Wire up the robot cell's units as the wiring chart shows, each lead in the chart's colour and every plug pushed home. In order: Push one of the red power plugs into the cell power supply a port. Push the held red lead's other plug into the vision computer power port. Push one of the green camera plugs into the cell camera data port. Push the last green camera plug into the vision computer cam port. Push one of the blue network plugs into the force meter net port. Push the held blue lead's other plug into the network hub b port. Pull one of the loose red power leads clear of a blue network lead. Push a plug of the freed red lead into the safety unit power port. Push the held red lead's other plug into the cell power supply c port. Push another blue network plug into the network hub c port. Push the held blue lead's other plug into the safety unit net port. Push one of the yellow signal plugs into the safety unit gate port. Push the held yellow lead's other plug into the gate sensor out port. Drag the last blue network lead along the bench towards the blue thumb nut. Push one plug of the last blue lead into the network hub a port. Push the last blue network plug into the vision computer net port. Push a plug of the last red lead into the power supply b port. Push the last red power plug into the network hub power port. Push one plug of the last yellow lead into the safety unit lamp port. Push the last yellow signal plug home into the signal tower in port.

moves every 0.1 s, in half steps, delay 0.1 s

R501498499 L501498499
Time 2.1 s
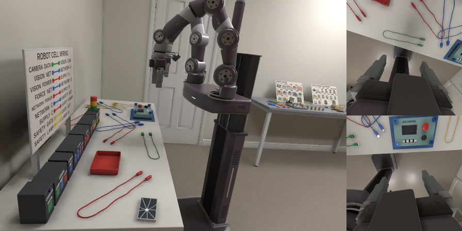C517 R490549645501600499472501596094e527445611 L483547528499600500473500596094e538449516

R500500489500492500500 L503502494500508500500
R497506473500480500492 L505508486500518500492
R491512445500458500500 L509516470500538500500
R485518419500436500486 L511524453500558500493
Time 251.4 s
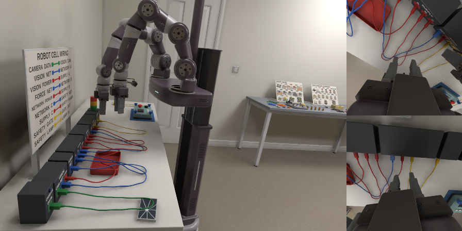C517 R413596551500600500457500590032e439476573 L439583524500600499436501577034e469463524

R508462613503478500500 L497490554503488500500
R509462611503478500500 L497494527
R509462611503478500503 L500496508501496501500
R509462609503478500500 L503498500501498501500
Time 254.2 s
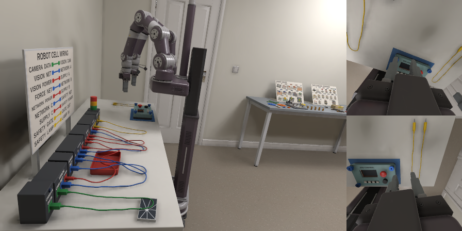C517 R433581706500600500472500596035e464461701 L425581642500600500470500596034e451463625

B496455455
B497463464
B498472473
B499482482
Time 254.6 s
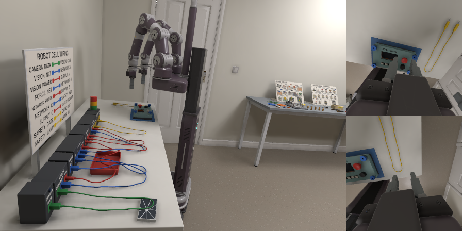C517 R446581733500600500484500599035e475461721 L431581670500600500483500599034e454463648

B500492492
hold
hold
hold
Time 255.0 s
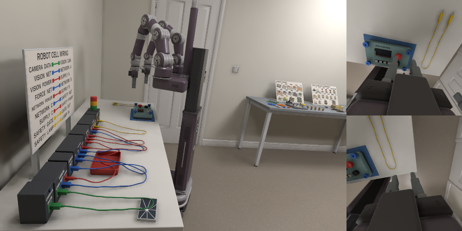C517 R449581737500600500486500599035e476461724 L432581674500600500485500599034e454463650

hold
hold
hold
hold
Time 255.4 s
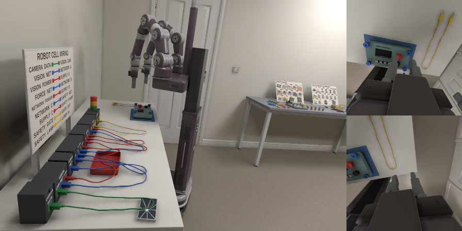C517 R449581738500600500486500599035e476461724 L432581675500600500485500599034e454463651

hold
R484502496500500503500 L490508505
R463508499499500504500 L475518518
R434518501499500507500 L455534535
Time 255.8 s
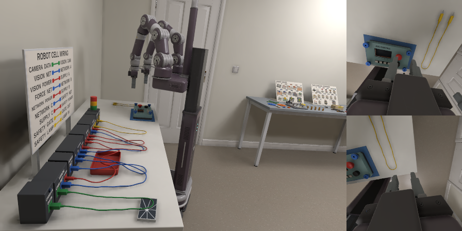C517 R446582737499600500487500599035e474463724 L430583676500600500485500599034e452465652

R407526501499500510500 L437548545
R388530501499500513500 L426556551
R384530499499500513500 L422558556501502501500
R384528499498502514500 L422560556
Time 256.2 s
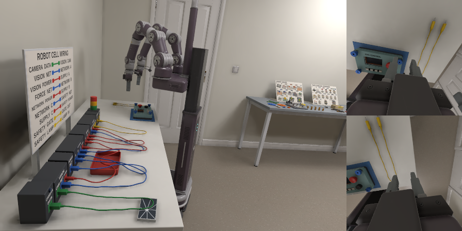C517 R425588738492600499487500599035e461472726 L416593686501600499485501599034e441480661

R385528498498502514500 L422560556
R390528499498500514500 L426560554
R398524499499500513500 L431560551
R422516499500500511500 L449558538
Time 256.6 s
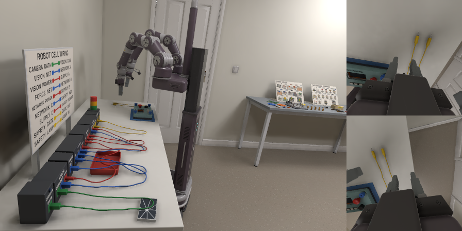C517 R401595738484599498487500599035e450484726 L399607698501600499486501599034e432500667

R450510498500500508500 L468554523
R476504497 L486540509
L497526500
R501496499500500503500 L501512499
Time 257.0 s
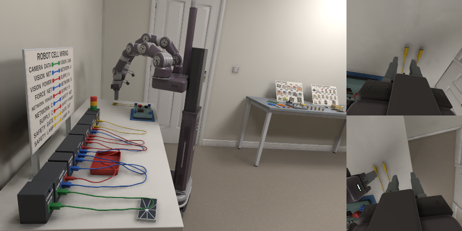C517 R391598738480598498487500599035e447488726 L393618703500600500486500599034e429512669

hold
hold
hold
L497508500
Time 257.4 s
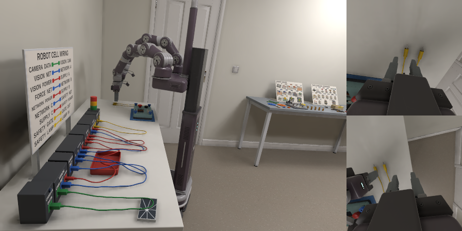C517 R391598738479598498487500599035e447488726 L393619703500600500486500599034e429512669

L494518500500498500500
L493528502
L493532502500498500500
L497530500
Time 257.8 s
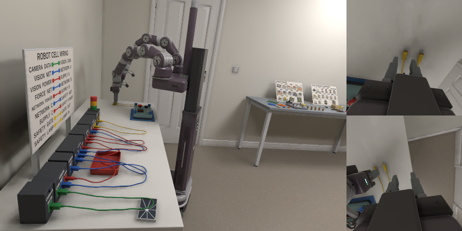C517 R391597738479598498487500599035e447488726 L391624704500600500485500599034e429520669

L501524499
L501516499
L501510499
hold
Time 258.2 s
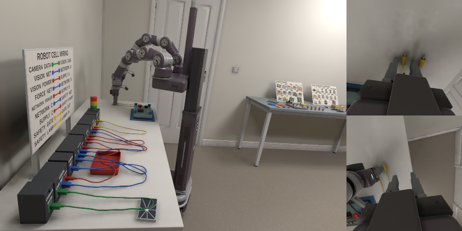C517 R391597738479598498487500599035e447488726 L391629704500600500484500599034e428524669

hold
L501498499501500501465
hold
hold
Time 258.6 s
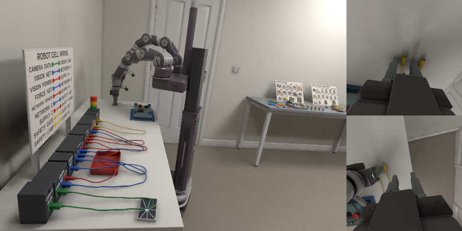C517 R391597738479598498487500599035e447488726 L391629704500600500484500599013e428524669

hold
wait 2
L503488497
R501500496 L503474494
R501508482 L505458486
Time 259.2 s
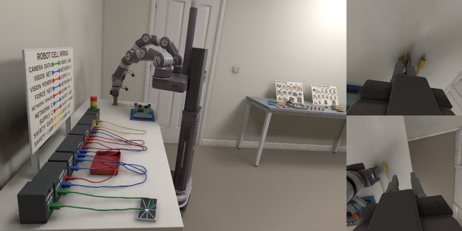C517 R391598738479598498487500599035e447488726 L391627704499600500484500599011e429521669

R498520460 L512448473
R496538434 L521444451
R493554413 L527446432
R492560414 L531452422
